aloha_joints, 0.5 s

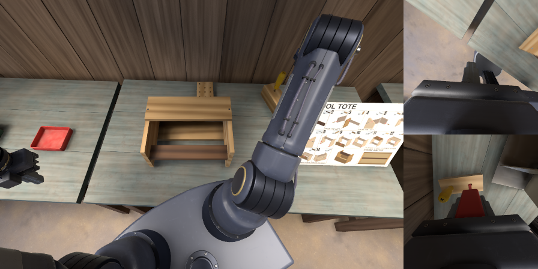R joints 41 40 -23 59 4 66 43, 380 -670 231, 0 -1 -100, -98 19 -1, 42. L joints -32 19 -52 111 -6 51 -15, 388 320 282, 0 0 -100, 0 -100 0, 0. Torso joints 590. Base. Head -27 61. Camera 31 -32 826, 43 -22 -87, -46 -89 0
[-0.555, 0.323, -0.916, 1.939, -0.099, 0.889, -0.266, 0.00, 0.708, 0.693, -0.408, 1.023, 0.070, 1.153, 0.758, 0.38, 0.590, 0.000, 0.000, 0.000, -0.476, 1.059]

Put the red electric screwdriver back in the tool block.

[-0.555, 0.323, -0.916, 1.939, -0.099, 0.889, -0.266, 0.00, 0.723, 0.733, -0.402, 1.048, 0.081, 1.088, 0.752, 0.29, 0.590, 0.000, 0.000, 0.000, -0.474, 1.058]
